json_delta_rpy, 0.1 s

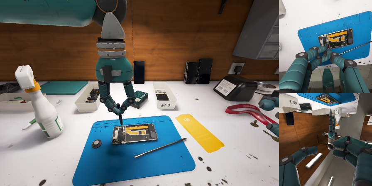R 338 -223 932, 50 87 0, -87 50 -1, 33, tips 0 -26 130, 12 25 131, -12 24 131. L 442 58 863, 0 1 -100, -18 -98 -1, 0, tips 0 9 145, 12 -7 147, -12 2 144. Base. Head -1 29. Camera 198 -1 1047, 88 -1 -48, -1 -100 0

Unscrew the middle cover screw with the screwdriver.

{"left": {"position": {"x": -0.8, "y": -0.5, "z": -0.4}, "rotation": {"roll": 0.0, "pitch": 0.0, "yaw": 7.7}}}
